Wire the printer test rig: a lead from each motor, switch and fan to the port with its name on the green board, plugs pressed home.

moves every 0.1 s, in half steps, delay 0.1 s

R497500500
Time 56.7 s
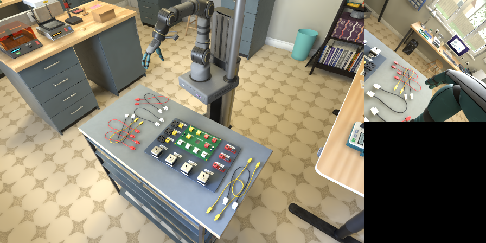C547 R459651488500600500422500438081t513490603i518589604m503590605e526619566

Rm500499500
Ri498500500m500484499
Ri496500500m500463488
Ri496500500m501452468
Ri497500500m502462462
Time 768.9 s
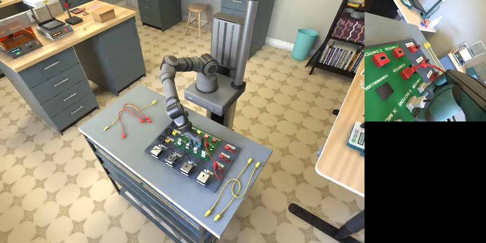C547 R506717404494599487585498448018t513518604i513560605m505536555e477663499

R500500500m500501505
R499504498m500501504
R498502501m500501503
R500488503m500501503
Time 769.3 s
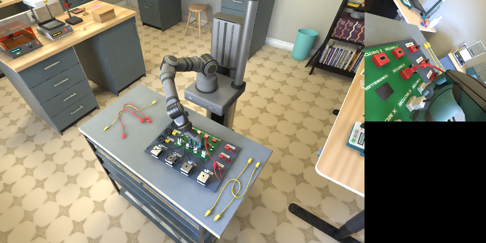C547 R506717404494599487585498448019t513517604i513561605m505536561e477663499

R501466504
R503438507m500501502
R497422513500502500500m499500500
R486416521500504500500m500500499
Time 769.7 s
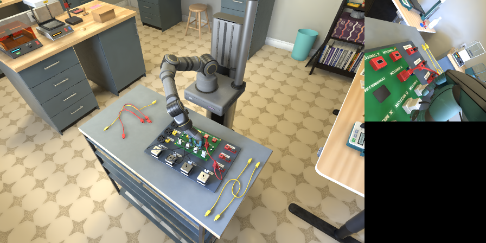C547 R506712405494599487585498448020t513517604i513561605m505537563e477661500

R465428533501508502500
R438448548501514502500
R414468559501520502500
R399482566503524503500
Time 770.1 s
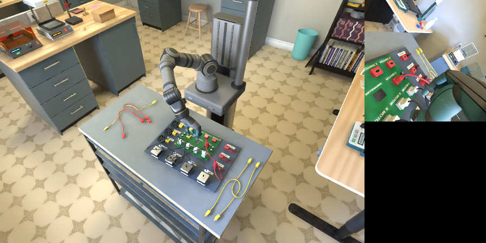C547 R499698411493599488582499443020t513517604i513561605m505537562e476654510

R395488570503526503500
R393494571503526503500
R392496570503526503500
R393496569503526503500
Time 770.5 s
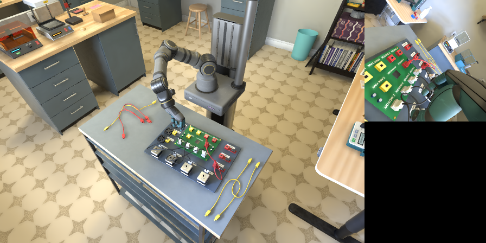C547 R483696422490599489573500432020t513517604i513561605m505537562e474652520

R393496569503526503500
R392496570503526503500
R392496570503526503500
R392494570503526503500
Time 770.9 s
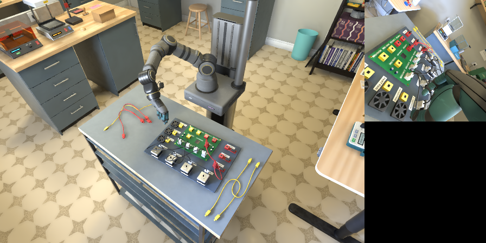C547 R464696434487599492561502421020t513517604i513561605m505537562e473651532

R393496569503524503500
R393496569504524505500
R393496569504526505500
R393494569502526506500
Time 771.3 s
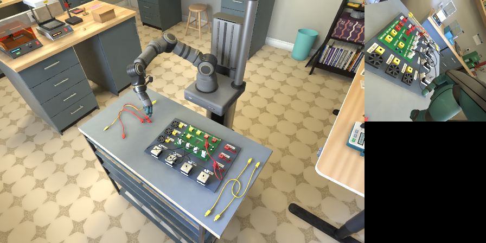C547 R445695447484599496548504413020t513517604i513561605m505537562e473651539

R393494569501526504500
R393496569502526506500
R392496567504526505500
R394496566504524505500
